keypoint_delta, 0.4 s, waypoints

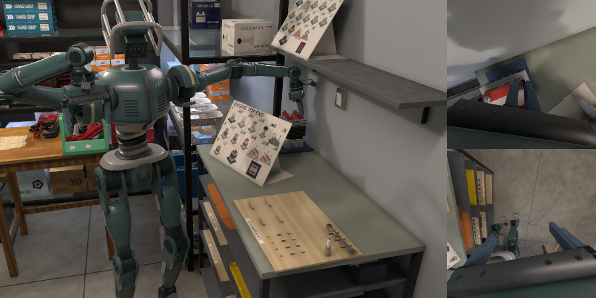R -411 424 1176, 0 100 0, -82 0 -57, 110. L 408 640 1970, 26 96 -11, -32 -3 -95, 12. Base. Camera 842, 0 40 92, 100 -1 0

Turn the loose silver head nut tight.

R500500500 L505498511477500479508500485 B500500500
